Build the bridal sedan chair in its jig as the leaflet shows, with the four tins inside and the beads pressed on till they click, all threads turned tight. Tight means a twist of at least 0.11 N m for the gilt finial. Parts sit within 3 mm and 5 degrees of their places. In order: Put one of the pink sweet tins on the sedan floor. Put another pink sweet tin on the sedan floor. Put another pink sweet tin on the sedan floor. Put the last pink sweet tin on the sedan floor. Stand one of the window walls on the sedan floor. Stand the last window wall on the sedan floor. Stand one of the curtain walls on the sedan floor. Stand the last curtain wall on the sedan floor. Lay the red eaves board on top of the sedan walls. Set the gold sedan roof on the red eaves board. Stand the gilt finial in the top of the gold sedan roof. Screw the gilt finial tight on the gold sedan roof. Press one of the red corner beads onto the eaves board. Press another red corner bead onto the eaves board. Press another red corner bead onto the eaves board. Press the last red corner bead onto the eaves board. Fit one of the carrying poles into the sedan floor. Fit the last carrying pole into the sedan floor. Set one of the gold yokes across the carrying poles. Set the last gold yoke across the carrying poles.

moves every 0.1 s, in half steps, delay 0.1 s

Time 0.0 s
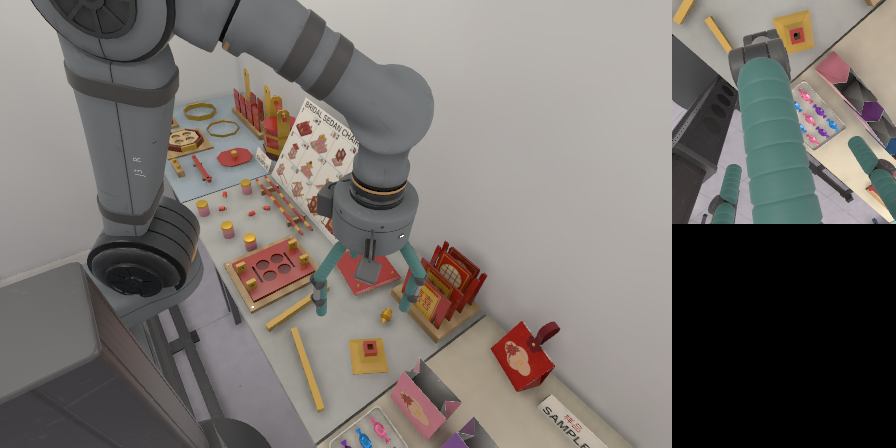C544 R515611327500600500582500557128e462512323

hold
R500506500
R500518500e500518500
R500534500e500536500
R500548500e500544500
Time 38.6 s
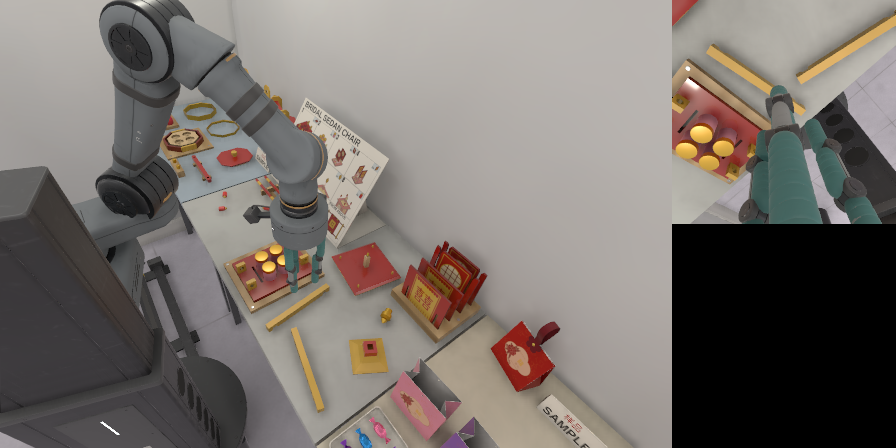C544 R491646355500600500550500413041e446535365

R501500498 B470487422
B468485419
B468483417
B468480415
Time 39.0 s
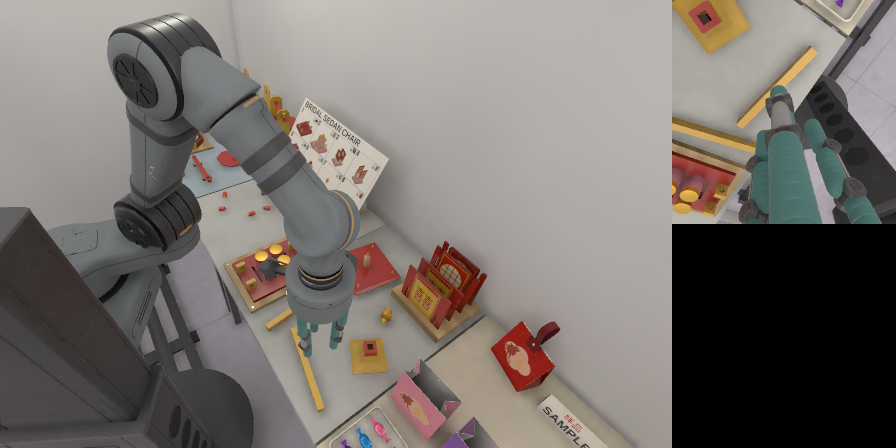C544 R501646319500600500529500404041e459535340

B469478415
B471476415
B472474415
B474473416
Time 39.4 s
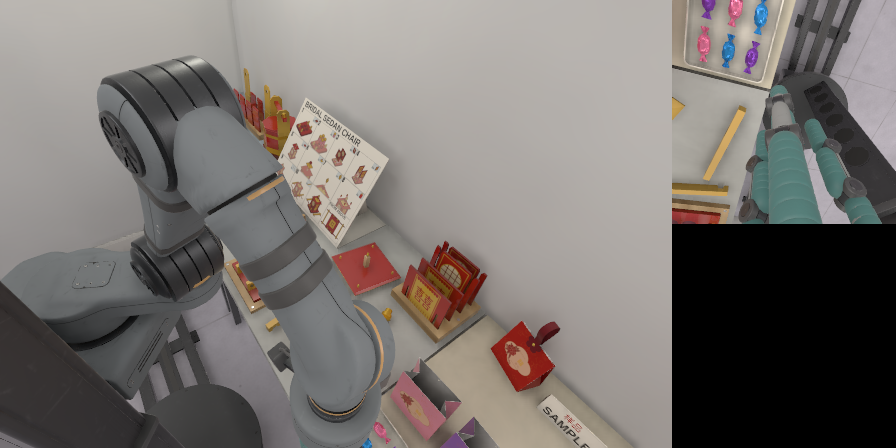C544 R505645279500600500503500400041e470535310

B477472417
B480471419
B482471422
B484473425
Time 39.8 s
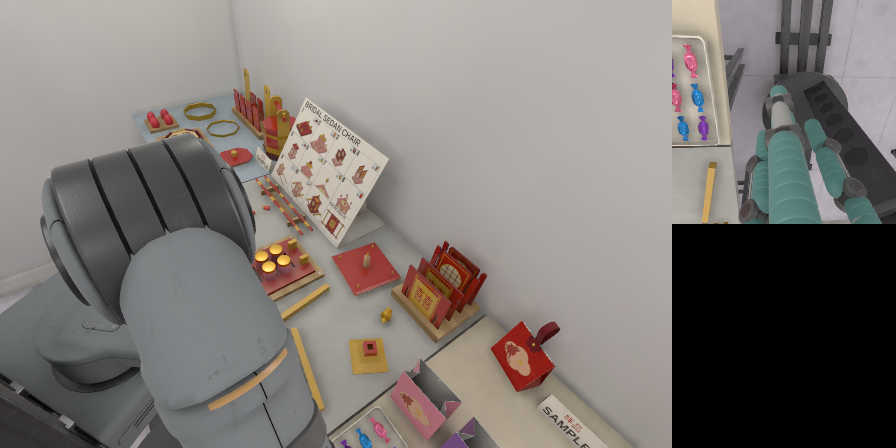C544 R503645243500600501478500402041e477535281

B487474428
B490475432
B492477438
B494479443
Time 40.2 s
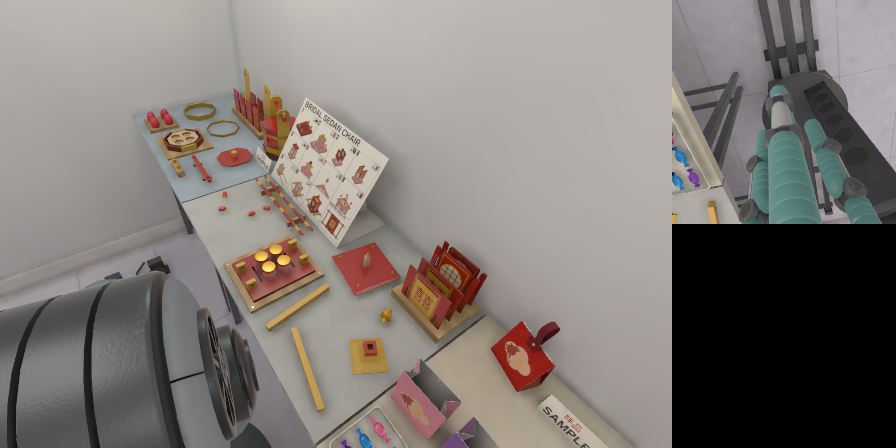C544 R497645214500600501458500409041e480535257

B496481448
B497484453
B497486459
B498488466
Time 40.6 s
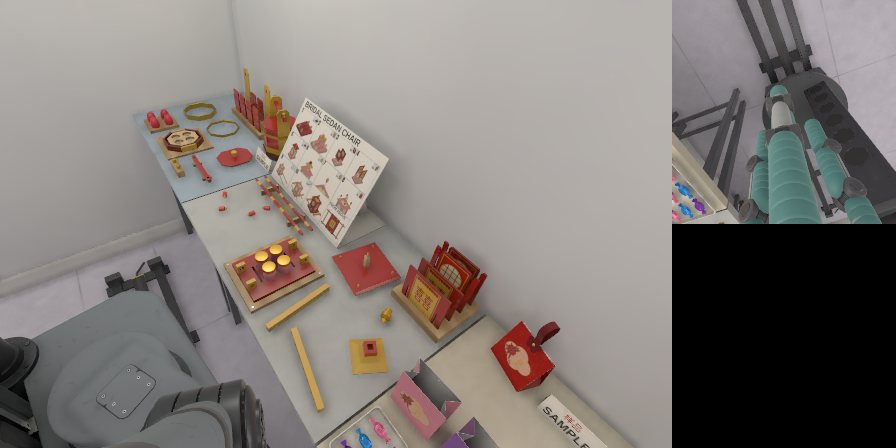C544 R489646196500600500444500417041e479535241

B499491473
B500493480
B500496487
B500498493
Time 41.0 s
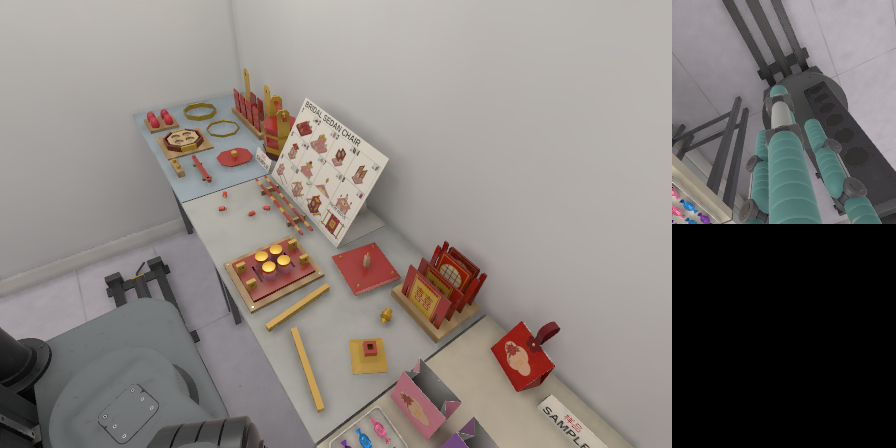C544 R484646187500600500437500422041e478535233

hold
hold
hold
hold
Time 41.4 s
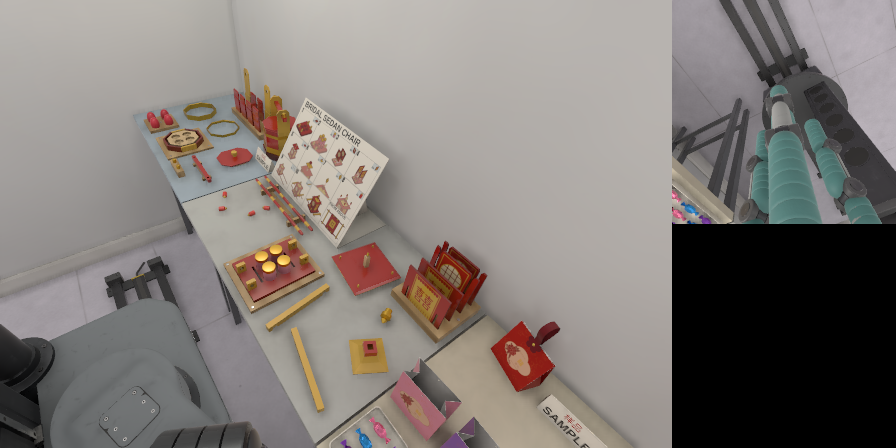C544 R483645187500600500436500423041e478535233

R512500521500498500481
R524498547500494500500
R537498575500492500500
R544498590501490498500
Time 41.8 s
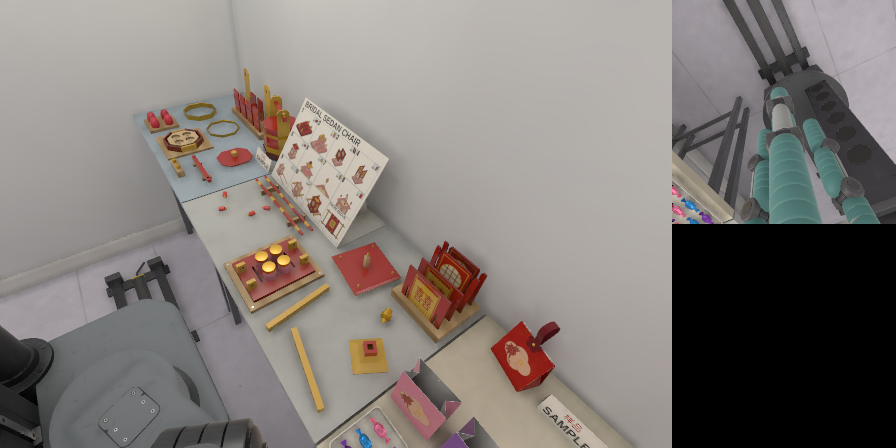C544 R486645191500600500438500422034e479534236

R549498596503488499500
R550498598503488499500
R551498601503488499500
R551498601503490499500
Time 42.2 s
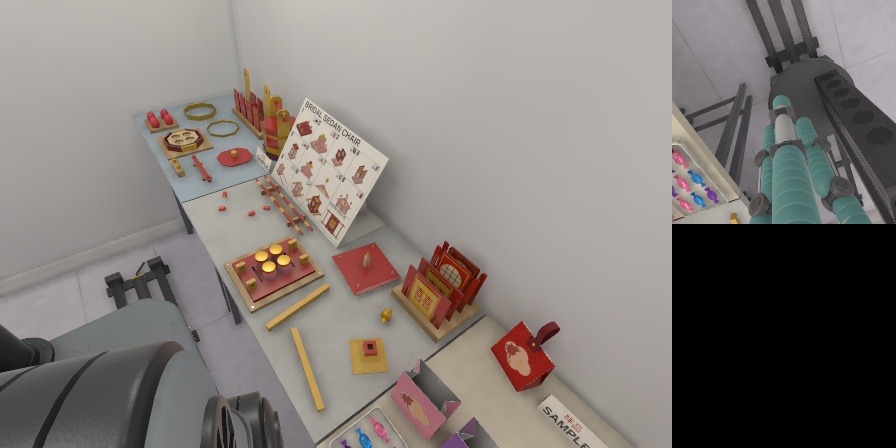C544 R496645211501600500444501417022e483531252

R549496600503490499500
R550498598503488499500e516498580
R550498598503488499500e520502581
R551498601501488498500e512502579
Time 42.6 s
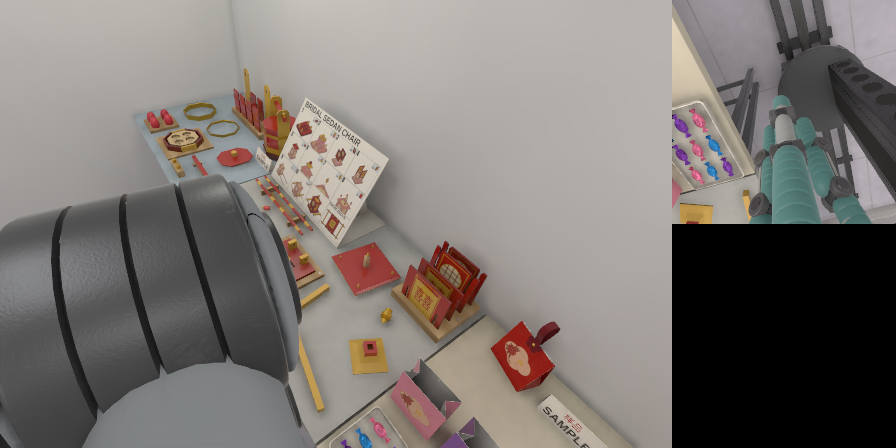C544 R506644232502600501451502413022e486530270

R551496601501488498500e505502574
R550498598503488499500e502500565
R550498598503488499500
R552498599501488498500
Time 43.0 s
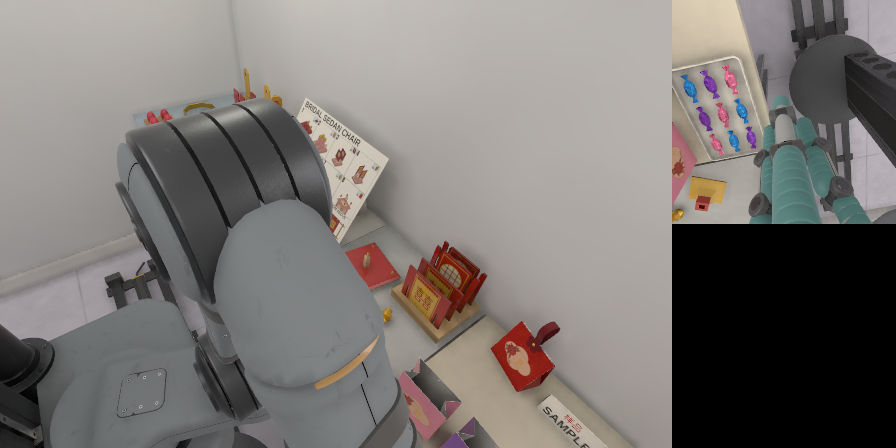C544 R517644254502600501459502409022e488530286

R552498599501488498500
R551498601501488496500
R551498601503488497500
R552496599503488497500
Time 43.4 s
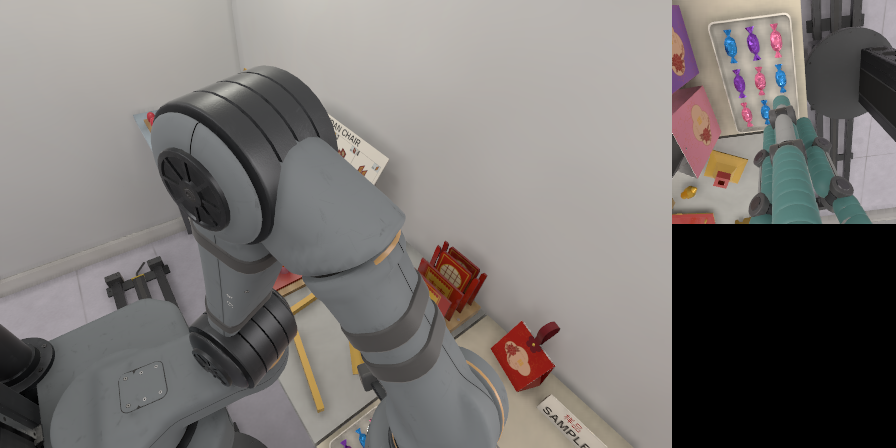C544 R528643275503600501467502405022e488530296

R552496599503488497500
R550498598501488496500
R552498599501488496500
R552498599501488496500
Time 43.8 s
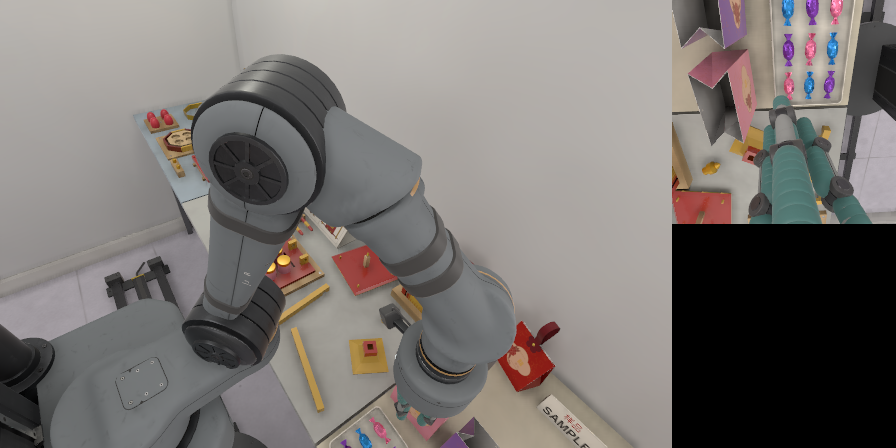C544 R539643297504600502476503403022e492531305

R552498599503488497500
R552498599503488499500
R554496600501488498500
R554498600501488496500
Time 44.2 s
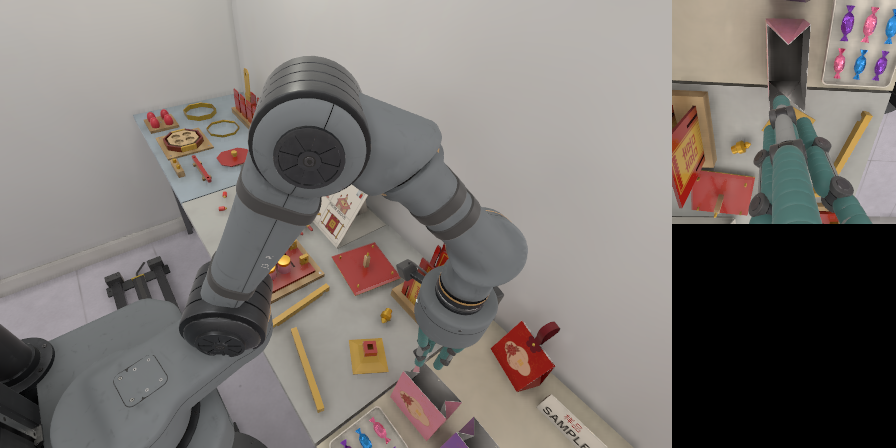C544 R550642318504600503484503401022e498535314

R552498599503488497500
R552498599503488497500
R554498598501488496500
R554498600501488496500
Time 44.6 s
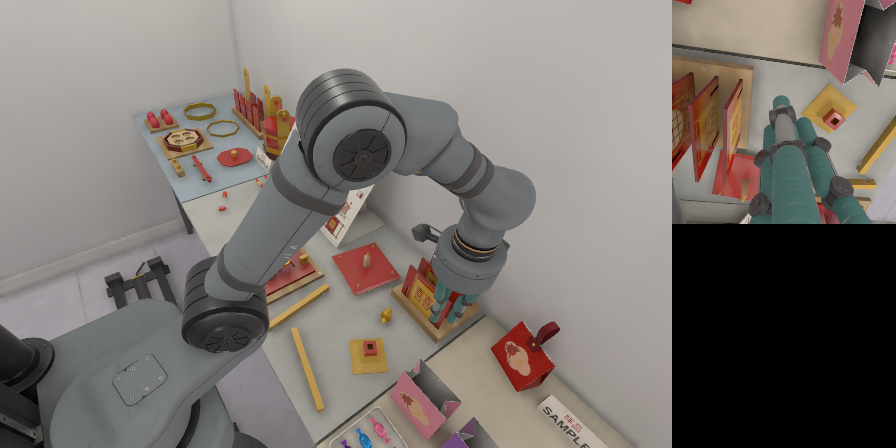C544 R561642339505600503493503400022e507541323

R552498597501488496500
R552498597503488497500
R551498595503490497500
R548500587501490496500
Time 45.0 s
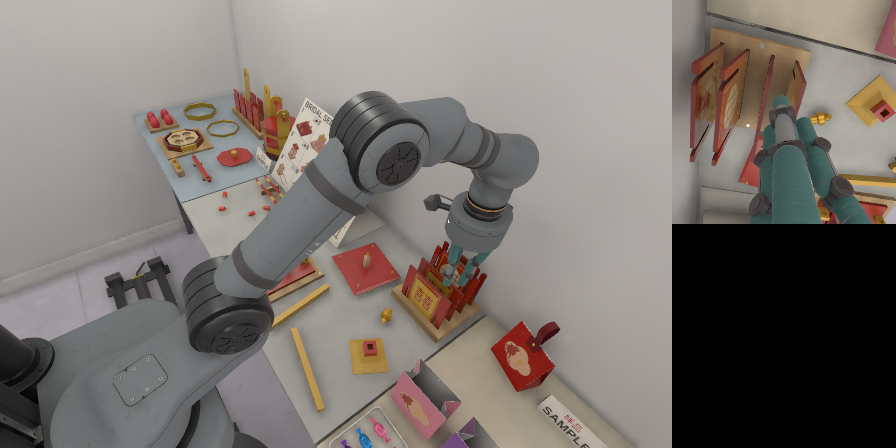C544 R571641361506600503502503400022e516551334

R537510562501492496500
R525518537
R514514515503498499500
hold
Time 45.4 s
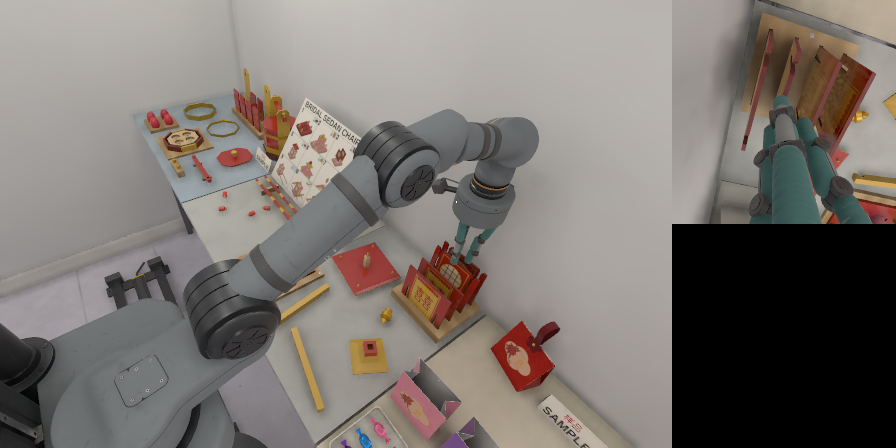C544 R579643375507600504507503400022e524563342

hold
hold
hold
hold
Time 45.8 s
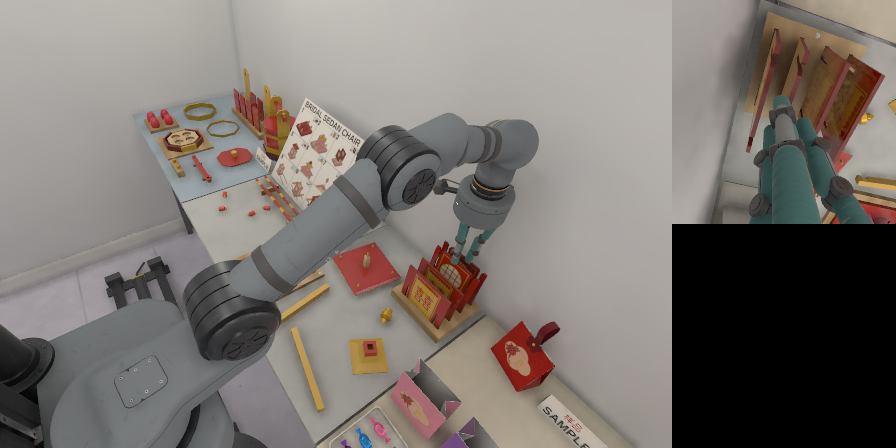C544 R579644376507600505508504400022e524563342

R503500499
hold
R502500501
hold
hold
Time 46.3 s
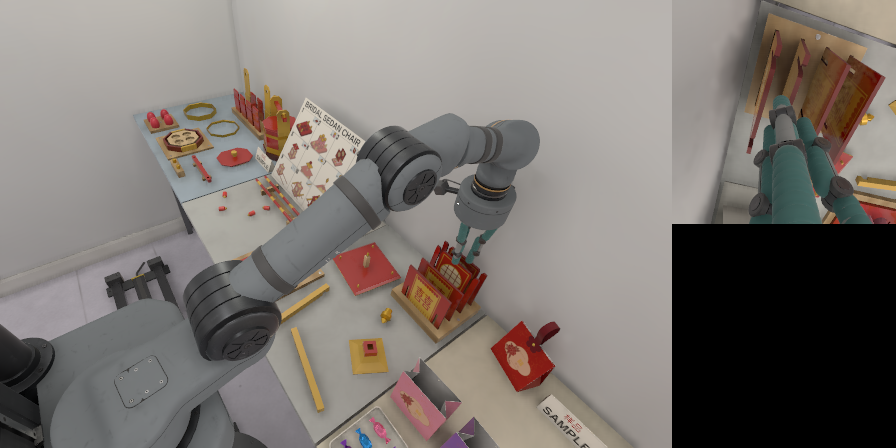C544 R580644376507600505508504400022e524564342

R500510500
R499520502501500498500
R497528501
R496530499
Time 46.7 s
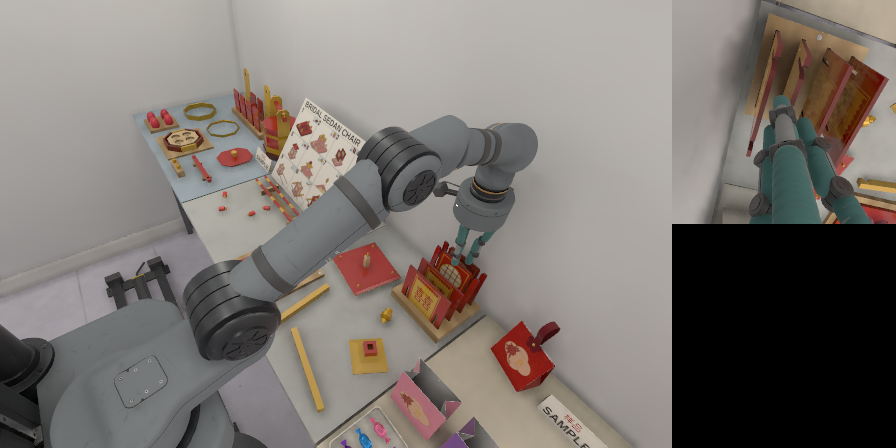C544 R580646376507600505508504400022e524564342

R489528494
R485522488
R488510492
hold
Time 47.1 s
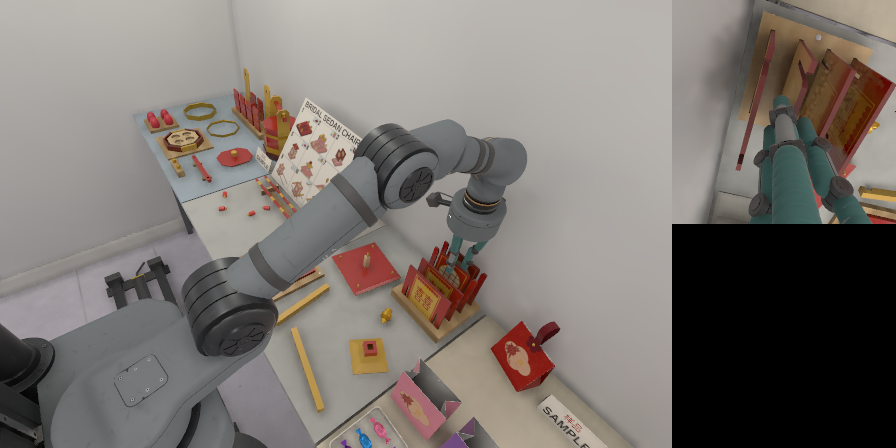C544 R578652375508600505508504400022e523563342

hold
R502502501500500500485
hold
R500500500
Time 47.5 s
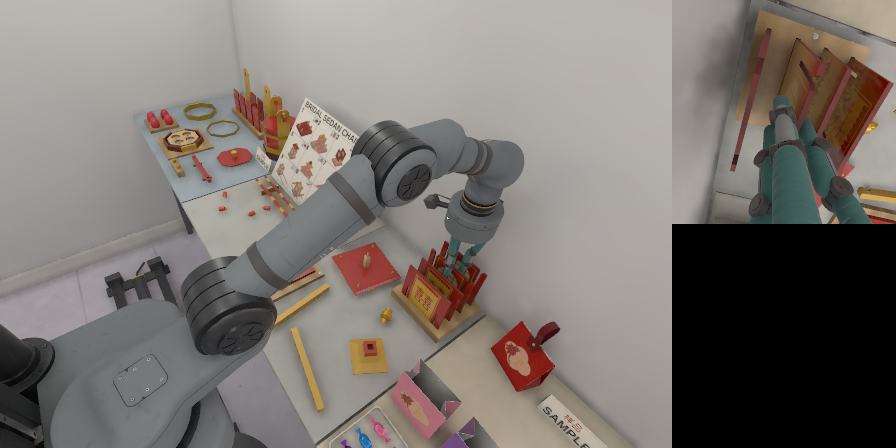C544 R577653374508600505508504400022e522562342

hold
hold
hold
hold
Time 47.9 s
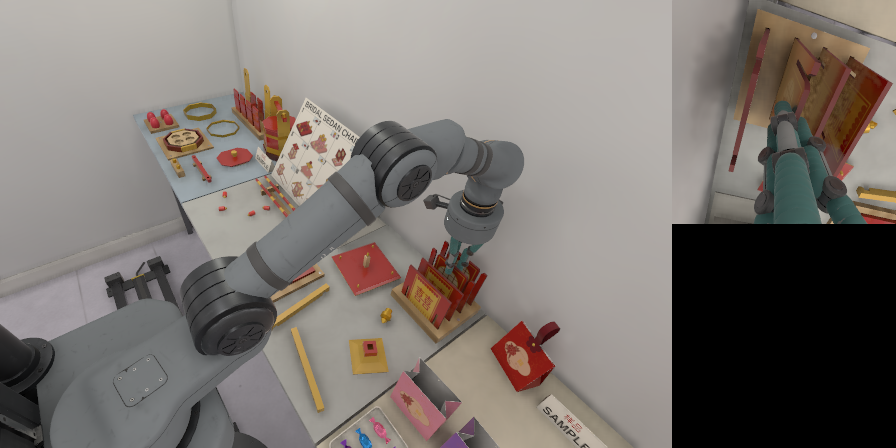C544 R577653374507600505508504400011e522562342

hold
R502478501
R502456501501500498504
R500436500
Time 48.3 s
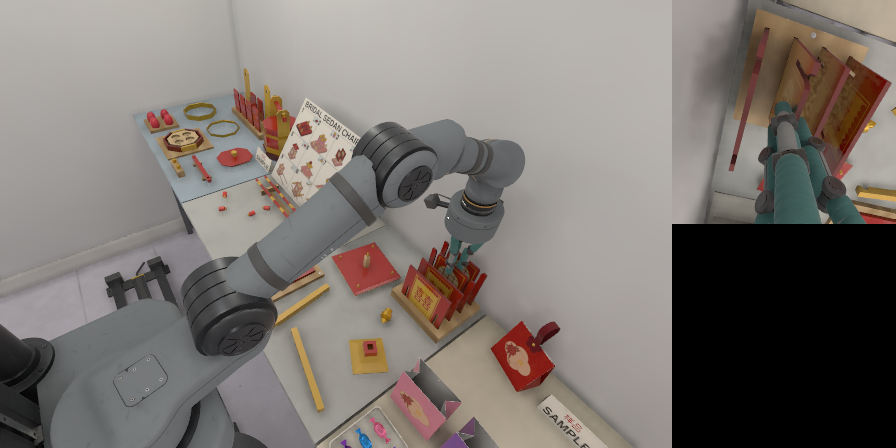C544 R577651374507600504508504400010e522562342

R500422500
R498406499
R498398499
R493398502
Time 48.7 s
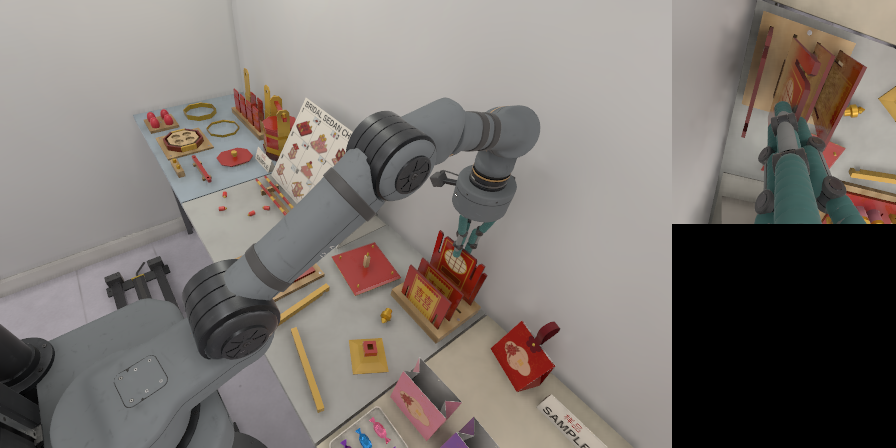C544 R577635374508600505508504400010e521558340

R483410505
R455440512499500504500
R425472520
R403490527497500503500
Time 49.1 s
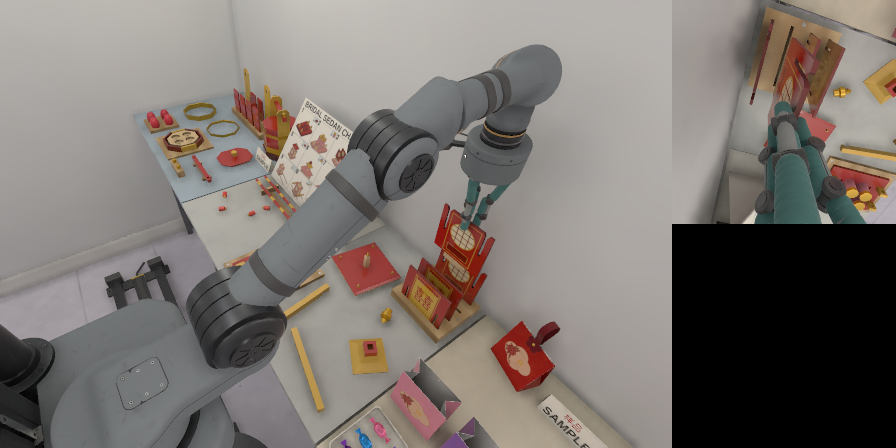C544 R573616375507600505508504400010e520556340

R392496529
R393500528497500503500
R393504528
R393506528498500506500
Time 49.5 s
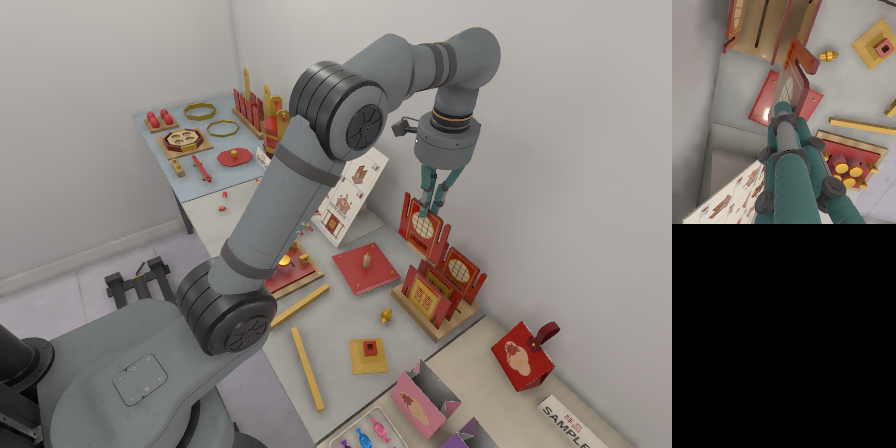C544 R551615381506600504508503400010e502543341

R392506529
R394510528499500504500
R394514528497500503500e433484514
R396520529497500503500
